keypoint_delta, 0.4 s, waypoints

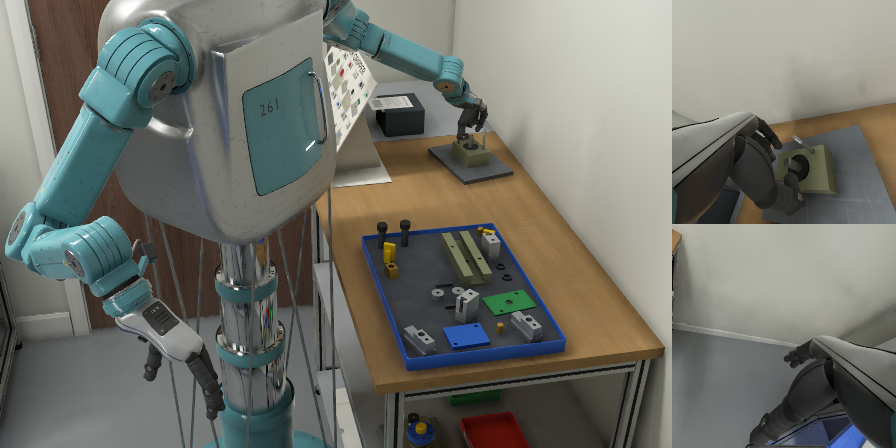R -213 795 884, 0 100 0, 84 0 -55, 96, tips 15 -12 123, 21 106 124, 4 106 125. L 334 960 2000, 1 100 -1, -62 0 -79, 26, tips 16 -18 107, 16 -74 108, 7 -44 74. Base. Camera 1888, 0 52 85, 100 1 0

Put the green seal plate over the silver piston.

R500500500 L500444501498499494503499501t500500500i500501500m500500500
